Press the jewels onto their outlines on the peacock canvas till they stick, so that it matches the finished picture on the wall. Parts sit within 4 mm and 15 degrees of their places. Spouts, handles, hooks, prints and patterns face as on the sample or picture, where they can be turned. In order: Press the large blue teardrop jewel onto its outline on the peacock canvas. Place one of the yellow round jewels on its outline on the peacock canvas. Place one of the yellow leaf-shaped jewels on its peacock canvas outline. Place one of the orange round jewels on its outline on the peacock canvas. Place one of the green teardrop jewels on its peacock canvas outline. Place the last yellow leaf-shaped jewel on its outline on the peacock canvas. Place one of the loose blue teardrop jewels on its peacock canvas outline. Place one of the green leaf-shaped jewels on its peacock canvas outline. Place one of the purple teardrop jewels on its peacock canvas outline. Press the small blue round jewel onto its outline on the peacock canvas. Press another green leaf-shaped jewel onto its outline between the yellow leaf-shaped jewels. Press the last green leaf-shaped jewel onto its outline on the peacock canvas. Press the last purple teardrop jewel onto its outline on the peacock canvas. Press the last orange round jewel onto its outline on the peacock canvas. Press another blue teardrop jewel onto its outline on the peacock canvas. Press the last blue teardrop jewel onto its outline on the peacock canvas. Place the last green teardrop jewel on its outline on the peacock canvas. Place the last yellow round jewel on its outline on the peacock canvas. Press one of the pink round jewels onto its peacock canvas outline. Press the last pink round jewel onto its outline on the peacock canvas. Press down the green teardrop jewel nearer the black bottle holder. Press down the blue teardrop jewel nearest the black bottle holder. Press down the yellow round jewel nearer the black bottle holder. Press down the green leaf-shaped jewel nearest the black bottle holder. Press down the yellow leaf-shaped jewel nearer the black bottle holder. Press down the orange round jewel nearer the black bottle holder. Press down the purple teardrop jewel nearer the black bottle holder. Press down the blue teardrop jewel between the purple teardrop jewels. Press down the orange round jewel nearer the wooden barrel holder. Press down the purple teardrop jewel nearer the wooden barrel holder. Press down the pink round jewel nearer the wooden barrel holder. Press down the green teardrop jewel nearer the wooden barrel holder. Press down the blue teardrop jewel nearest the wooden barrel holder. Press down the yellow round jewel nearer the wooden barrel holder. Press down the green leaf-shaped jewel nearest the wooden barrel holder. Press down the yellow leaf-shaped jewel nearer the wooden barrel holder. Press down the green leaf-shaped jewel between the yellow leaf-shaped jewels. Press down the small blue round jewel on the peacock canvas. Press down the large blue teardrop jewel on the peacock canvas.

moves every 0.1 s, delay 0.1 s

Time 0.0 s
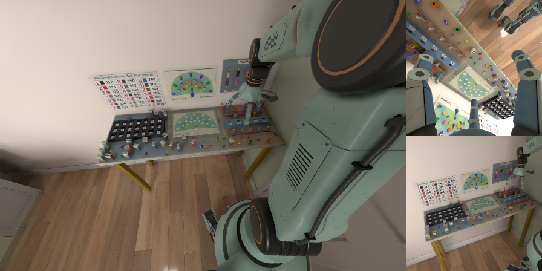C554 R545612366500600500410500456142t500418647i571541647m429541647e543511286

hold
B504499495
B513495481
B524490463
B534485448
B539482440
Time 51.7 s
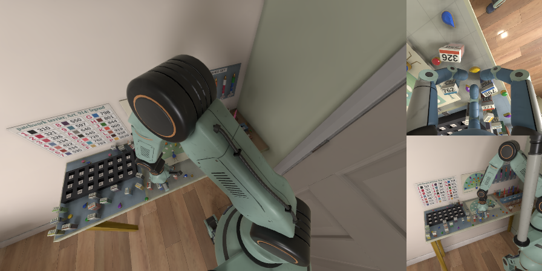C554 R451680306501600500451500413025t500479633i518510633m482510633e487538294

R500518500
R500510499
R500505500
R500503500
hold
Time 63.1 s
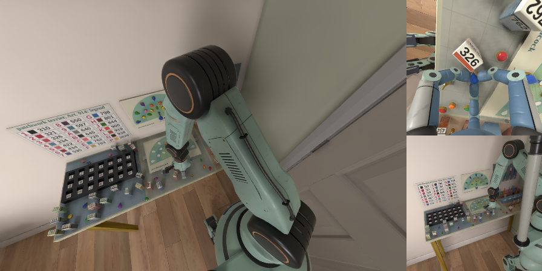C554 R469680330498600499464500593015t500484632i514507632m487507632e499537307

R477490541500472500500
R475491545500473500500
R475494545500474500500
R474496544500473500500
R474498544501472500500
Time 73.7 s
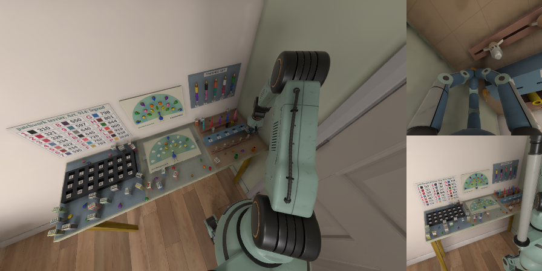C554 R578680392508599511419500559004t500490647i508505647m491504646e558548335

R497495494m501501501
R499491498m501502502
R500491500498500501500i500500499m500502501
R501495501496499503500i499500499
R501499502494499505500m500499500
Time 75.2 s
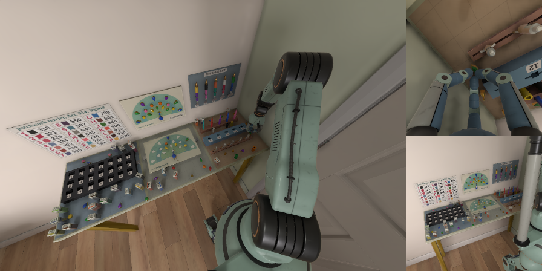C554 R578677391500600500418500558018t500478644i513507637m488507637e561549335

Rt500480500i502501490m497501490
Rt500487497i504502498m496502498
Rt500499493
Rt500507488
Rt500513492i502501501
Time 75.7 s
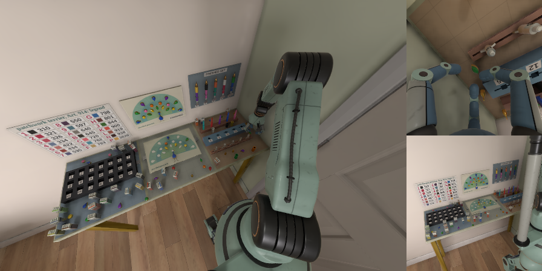C554 R578677391500600500418500558032t500468637i517510632m483510632e561549335

Rt500511496
hold
Rt500504498i496498498m504498498
Rt500501500i500501500m500501500
Ri501501500
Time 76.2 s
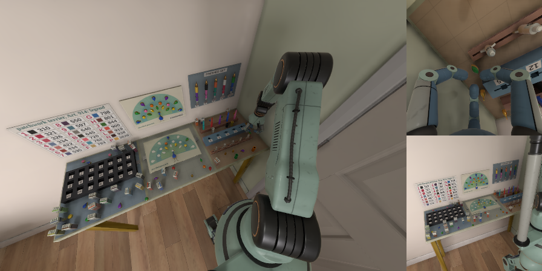C554 R578677391500600500418500558022t500479632i516509632m484509631e561549335

Ri502501501m498501501
hold
hold
R500505500
R500510499
R501516499
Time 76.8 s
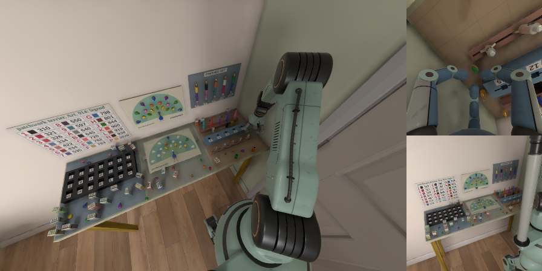C554 R578679391500600500418500558025t500479633i518510633m482510632e561550336

R501519500
R500515500
R500508500
R500504500
R500503500
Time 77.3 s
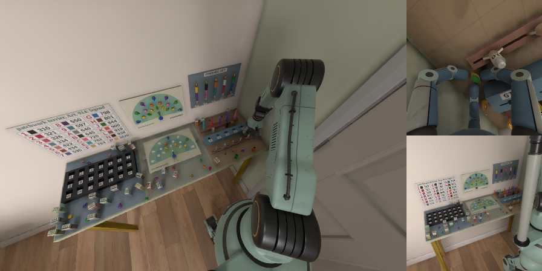C554 R578686391500600500418500558025t500479633i518510633m482510632e562555338

hold
hold
R500501500t500505500i496498500m504498500
R500500500
Rt500505500i496498500m504498500
Rt500504500i496498500m504498500
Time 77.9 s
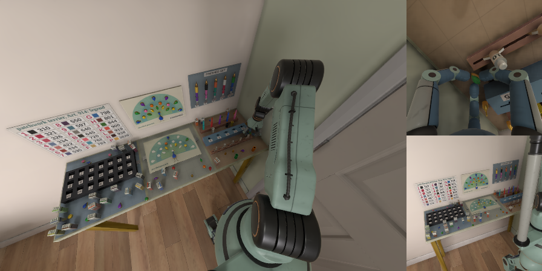C554 R578686391500600500418500558016t500484632i514508632m486508632e562555338

Rt500499500i499499500m501499500
Rt500501499i497498498m503498498
hold
R500499500t500503499i496498498m503498498
R500492500t500502499
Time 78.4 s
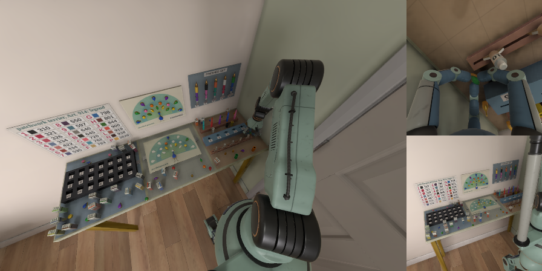C554 R578686391500600500418500558013t500485632i513507632m487507632e562555338

R499483499
R494471498
R487462496500498500500
R472465492500494500500m503500499
R458474488500491500500
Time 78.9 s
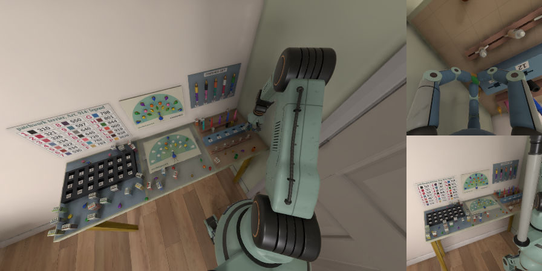C554 R571671389500600500416500554013t500485632i513507632m487506632e557543331

R446485486500490500500
R441495485500489500500
R440499484499488500500
R439500483499488500500
R439500483500488501500
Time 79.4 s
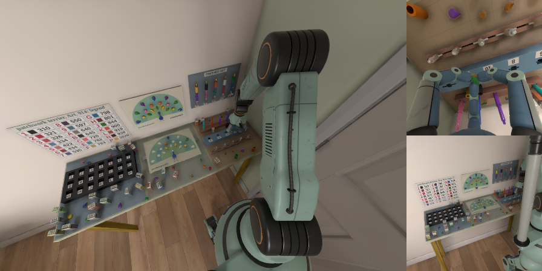C554 R536667379501600500406501533013t500485632i513507632m488507632e540535325

R439500484500488501500
R439500484499488501500
R440500484500488501500
R440500484500488501500
R440500484500488500500
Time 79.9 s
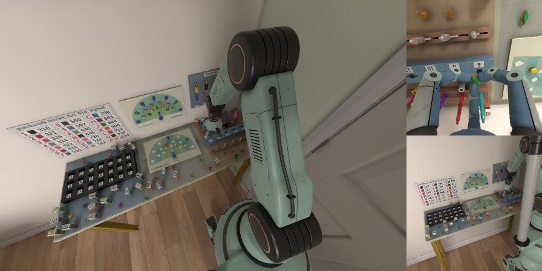C554 R505666370500600500401500513013t500485632i513507632m488507632e524534319

R440500484500488500500
R439500483499487501500
R439500483499487501500
R438501484500488501500
R440502484500489501500
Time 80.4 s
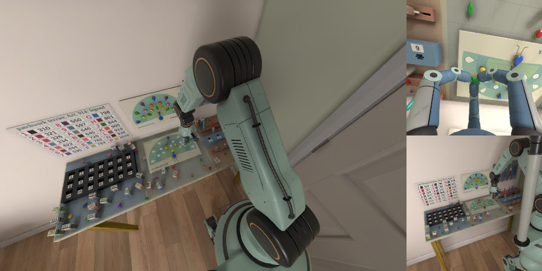C554 R472666360501600500401501489013t500485632i513507632m488507632e507538314

R440504484500488501500
R442509485500488501500
R448516486500490501500
R462522490500493501500
R476524494500495501500
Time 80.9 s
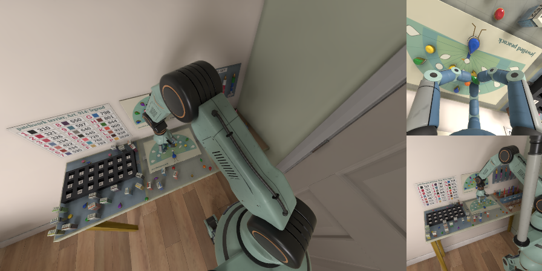C554 R442675351500600500405500469013t500485632i513507632m488507632e491549312

R488520497
R496513499500499500500
R499506500
R500503500
hold
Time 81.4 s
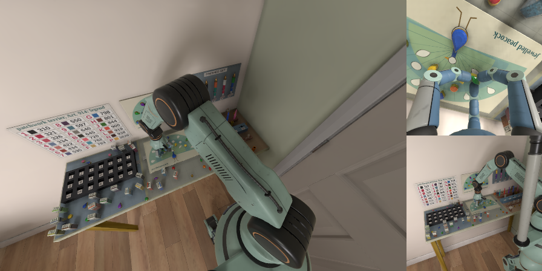C554 R440680351500600500406500467013t500485632i513507632m488507632e488554313

hold
hold
R499501501500498500500
R499503500500496500500
R499508500500497500500
R500511500
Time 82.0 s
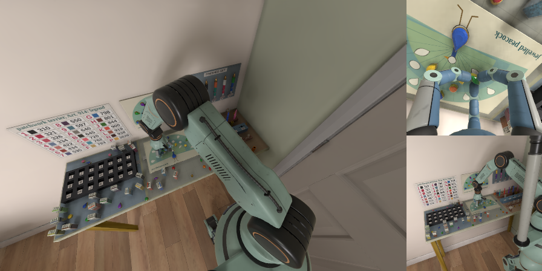C554 R440681351500600500407500464013t500485632i513507632m488507632e487555313

R500510500
R500507500m504501498
hold
hold
R500501500t500501500i499499500m502500500
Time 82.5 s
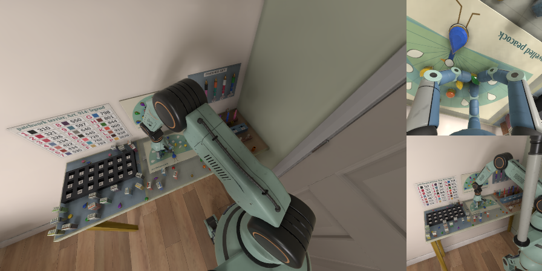C554 R439684351500600500407500464013t500485632i513507632m488507631e486557314

R500500500t500500501i500499500m500499500
Rt500498500i502501500m498501500
R500499500t500497500m498501500
R500495500
R500490500m499501500
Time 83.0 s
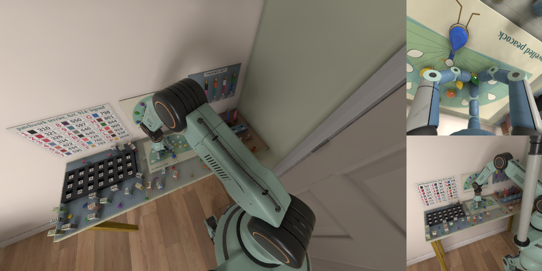C554 R440684351500600500407500464016t500483632i514508632m486507632e487556314

R500491499i501501500m499501500
Ri501501501m499501501
R500499500m499501501
Rt500499501
Rm499501500
hold
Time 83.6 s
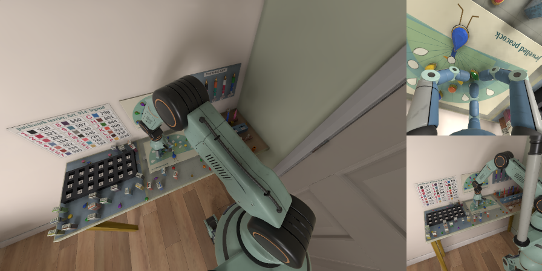C554 R439681351500600500407500464020t500482633i516509633m484509632e487555313

R500499500
R500495500
R500490500
R499484499
R497482497
R494486495
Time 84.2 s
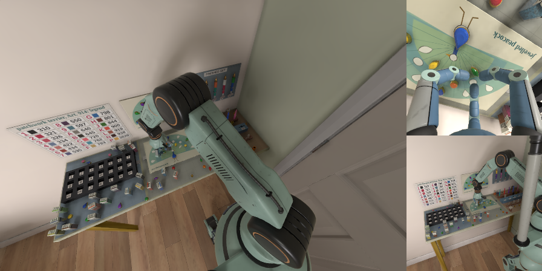C554 R439674350500600500407500464020t500482633i516509633m484509632e489551311

R493494494
R493500494
R494502495
hold
hold
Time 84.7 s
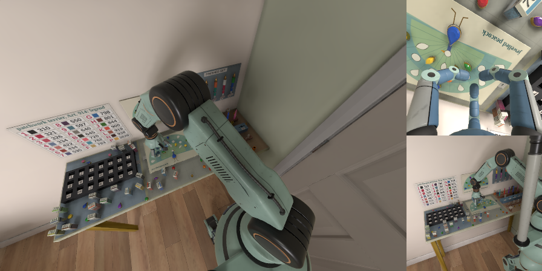C554 R436673347500600500407500464020t500482633i516509633m484509632e487550310

hold
R500500500t500497502i502501502m498501502
Rt500484511i514508511m486508511
Rt500464516i534520517m466520517
Rt500446511i547527512m453527512
Rt500455503i542524503m459524503
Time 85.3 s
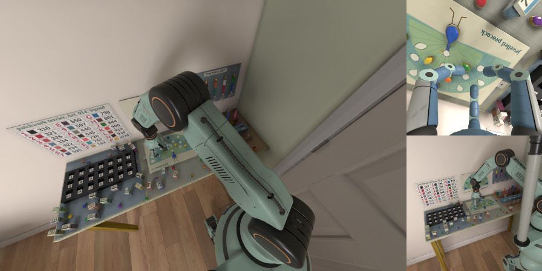C554 R436673347500600500407500464091t500446649i546527650m454527650e487550310

Rt500472497
hold
Rt500496499
hold
R500499499t500513500i490494499m509494499
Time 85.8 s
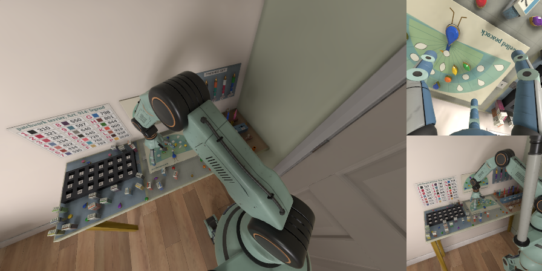C554 R436673347500600500407500464142t500418646i571541647m430541647e487550310

R499496498
R499494498t500511499m509495499
R499493498t500506499i492495499m509495499
R497493495t500505500i490494500m511494500
R494492489t500505500i489494500m511494500
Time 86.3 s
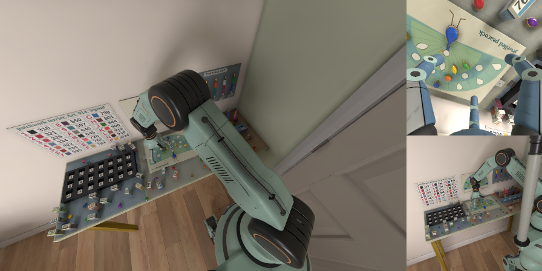C554 R435671346500600500407500464116t500434646i557533647m443533646e488548308

R492491484t500506500i489494500m511494500
R491491483t500507500i490494500m511494500
R490493482500501500500t500508500i489494500m511494500
R488495478t500508500i489494500m511494500
R487496475t500509500i489494500m510494500
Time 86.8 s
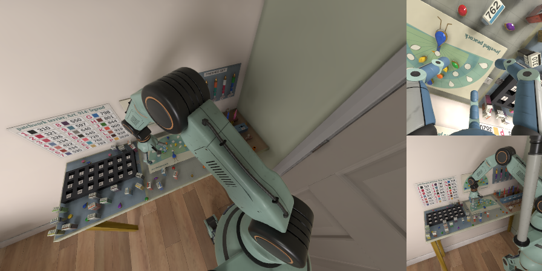C554 R431666337500600501407500464084t500444646i541524647m460523646e486545302

R486497474499501500500t500509500i490494500m510494500
R487498474t500511500i490494500m510494500
R487498474500501501500t500512500i489494500m510494500
R486499474t500512500i489494500m510494500
R486499473500501500500t500512500i495497500m504497500
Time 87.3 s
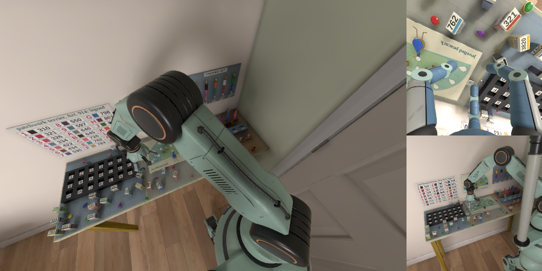C554 R423665323500600500406500466050t500460647i526515647m475515647e483543295

R486500474t500512500i495497500m504497500
R486500475t500512500m503498500
R486500474499501500500t500502499i494496498m506497498
R486500473t500510496i484491493m516491493
R486500473500501500500t500503499i496498498m504498498
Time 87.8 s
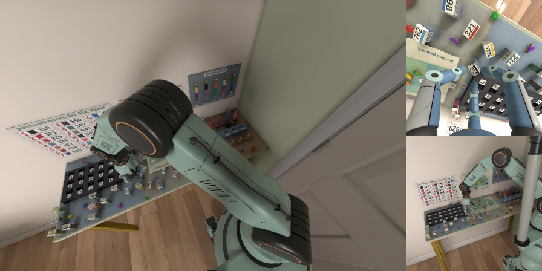C554 R416665308500600500405500467028t500474646i518510646m482510646e479544288

R486500474t500511497i491495495m509495496
R486500474500501500500t500499503i509505504m492505504
R487500474
R487501476499501501500
R488502478t500498500
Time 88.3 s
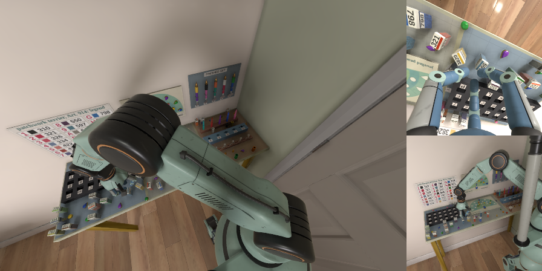C554 R409665293500600500405500469024t500479647i517510646m483510646e475546281

R489502478500501500500
R489502479
R490503482
R492506485
R494506488
